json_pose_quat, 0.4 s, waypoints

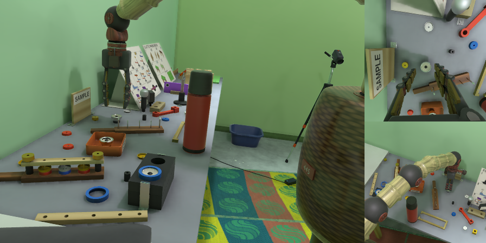R 735 -389 81, 1 0 -100, -100 1 -1, 56. Camera 542 587 350, -5 -95 -32, -100 2 8
{"arm": {"position": [0.735, -0.389, 0.081], "rotation": [0.003, -0.703, 0.711, -0.001], "gripper": 0.056}}

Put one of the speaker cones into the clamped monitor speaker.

{"arm": {"position": [0.731, -0.388, 0.040], "rotation": [0.002, -0.703, 0.711, -0.002]}}
